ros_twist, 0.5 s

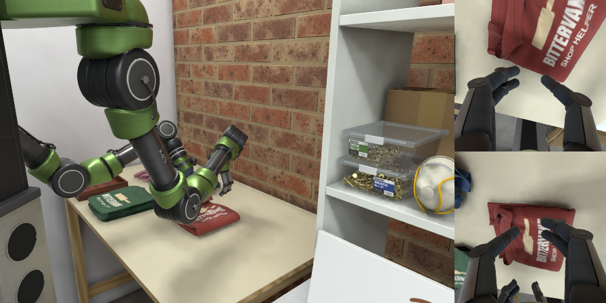R 619 -301 103, 11 5 -99, -52 -85 -10, 34, tips 0 -26 145, 12 25 147, -12 25 147. L 504 -198 107, 0 0 -100, -40 -92 0, 34, tips 0 26 146, 12 -25 147, -12 -25 147. Base. Camera -552 -565 587, 95 18 -27, 19 -98 0

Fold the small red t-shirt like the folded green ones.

right_twist: {linear: {x: -0.029, y: -0.035, z: -0.007}, angular: {x: -0.05, y: 0.08, z: 0.05}}
right_gripper: {position: 0.034}
right_thumb: {thumb_x: 0.000, thumb_y: 0.000, thumb_z: 0.000}
right_index: {index_x: 0.000, index_y: 0.000, index_z: 0.000}
right_middle: {middle_x: 0.000, middle_y: 0.000, middle_z: 0.000}
left_twist: {linear: {x: -0.029, y: -0.040, z: -0.007}, angular: {x: 0.00, y: 0.00, z: -0.01}}
left_gripper: {position: 0.035}
left_thumb: {thumb_x: 0.000, thumb_y: 0.000, thumb_z: 0.000}
left_index: {index_x: 0.000, index_y: 0.000, index_z: 0.000}
left_middle: {middle_x: 0.000, middle_y: 0.000, middle_z: 0.000}
cmd_vel: {linear: {x: 0.000, y: 0.000}, angular: {z: 0.000}}
